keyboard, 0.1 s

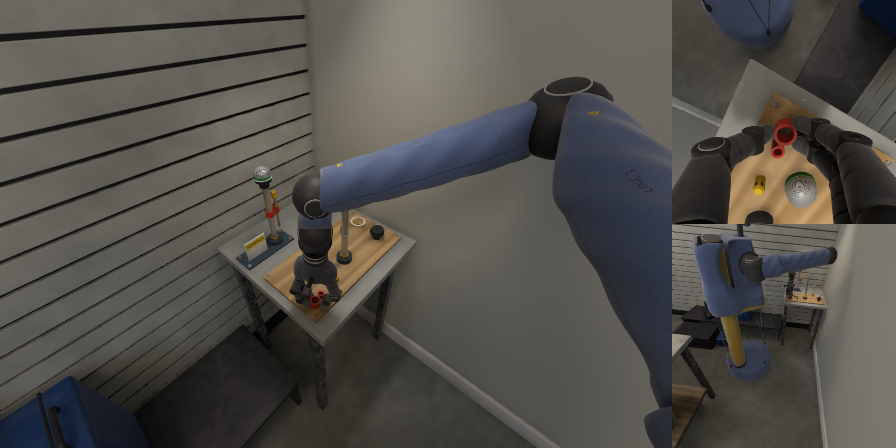R -59 660 445, -5 100 2, -96 -5 27, 22, tips 0 -23 177, 15 20 178, -15 22 178. Base. Head 11 40. Camera 1461, 0 65 76, 100 0 0

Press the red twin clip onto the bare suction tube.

> x16 thumb 0 -2 1
